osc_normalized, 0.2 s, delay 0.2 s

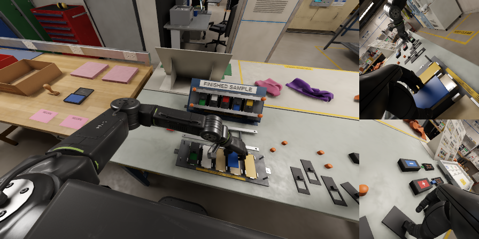R 336 -630 932, 0 0 -100, 47 -88 0, 14, tips 13 21 104, 13 58 105, 5 37 62, -9 33 56, -18 33 49. L 361 -162 934, 3 -16 -99, -1 99 -16, 35, tips 12 -14 104, 20 -62 105, 5 -62 105, -9 -36 47, -18 -35 42. Base. Camera 126 13 1427, 60 14 -79, 22 -97 0

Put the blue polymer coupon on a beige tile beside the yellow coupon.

[0.000, 0.000, 0.000, 0.000, 0.000, 0.000, 0.67, 0.000, 0.000, 0.000, 0.000, 0.000, 0.000, 0.000, 0.000, 0.000, 0.000, 0.000, 0.000, 0.000, 0.000, 0.000, -0.001, 0.001, -0.003, 0.000, 0.000, 0.000, 0.49, 0.000, 0.000, 0.000, 0.000, 0.000, 0.000, 0.000, 0.000, 0.000, 0.000, 0.000, 0.000, 0.000, 0.000, 0.000, 0.000, 0.000, 0.000]
